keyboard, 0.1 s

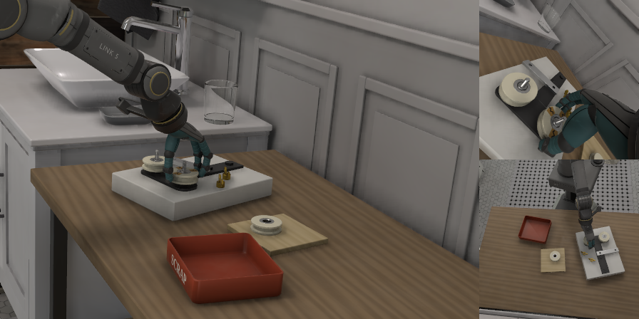R -65 475 1400, 0 100 -1, 72 0 69, 58, tips 13 5 104, 20 76 105, 6 76 105. Base. Camera 1390, 2 30 95, 100 -8 0

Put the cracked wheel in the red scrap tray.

> x9 thumb 0 2 0 index 0 -2 0 middle 0 -2 0
